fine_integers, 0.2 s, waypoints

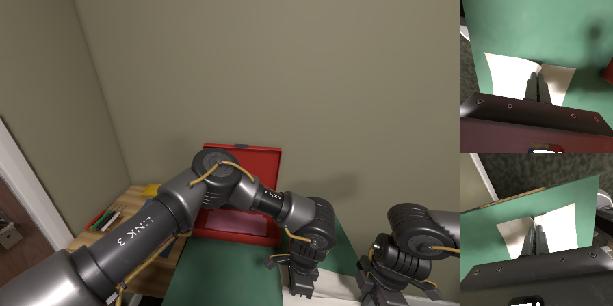R 451 -291 32, 0 0 -100, -100 -5 0, 3. L 443 -99 32, 0 0 -100, 100 4 0, 2. Base. Camera 140 20 610, 87 20 -45, 22 -98 0
45089,-29138,3196,22705,-21693,-62,335,44282,-9915,3185,-21752,-22612,-17,200,0,0,0

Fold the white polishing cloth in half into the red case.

45104,-29152,5375,22690,-21683,-25,600,44275,-9837,5368,-21731,-22611,-49,0,1,0,-1
